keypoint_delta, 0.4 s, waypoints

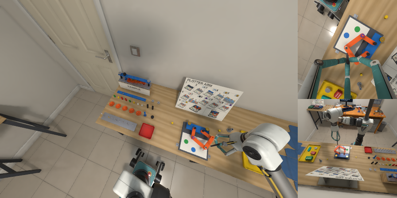R 422 668 58, 0 100 0, 37 0 93, 4, tips 0 -8 199, 9 6 200, -6 3 199. Base. Camera 1679, -1 87 50, 100 1 0

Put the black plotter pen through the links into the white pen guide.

R481513486502500513498499505t501509497i485489493m510496496 B500500500
